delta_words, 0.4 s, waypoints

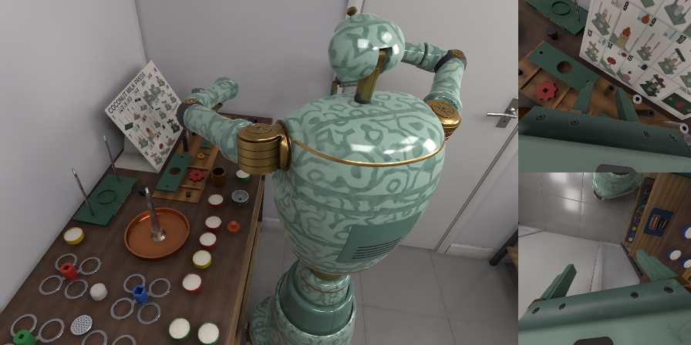R 345 609 1077, 0 100 0, -96 0 -28, 110. L -236 750 1093, -67 73 -16, -23 1 97, 40. Base. Camera 892, 3 67 74, 100 -4 0

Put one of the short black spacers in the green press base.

R right 0 L left 36 down 24 away 25 cw 14 tipleft 6 close 4 B500500500
